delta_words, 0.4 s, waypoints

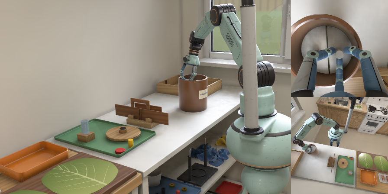R 231 496 1981, -23 96 -17, -41 6 91, 24, tips 0 -21 146, 19 10 147, -16 9 145. Base. Camera 666, -1 29 96, 100 5 0

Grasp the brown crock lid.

R left 3 up 22 near 4 tipaway 1 open 16t500488500i510506500m488507501
